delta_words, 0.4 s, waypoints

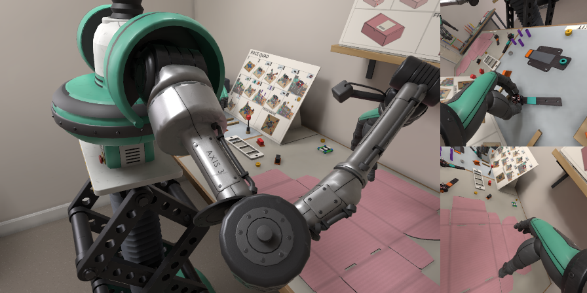R 295 310 523, 1 100 1, 19 -1 98, 96, tips 15 -12 123, 21 106 124, 4 106 125, -13 107 122, -28 104 102. L -26 469 1174, 1 100 -1, -10 1 100, 22, tips 15 -27 124, 24 -64 125, 6 -64 126, -10 -40 60, -21 -39 54. Base. Camera 494, 0 47 88, 100 1 0

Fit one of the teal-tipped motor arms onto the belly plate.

Rt500500500i500500500 L left 3 up 31 away 3 ccw 1 close 15t500492498i499502500m500505498r500499498l500499498 B500500500
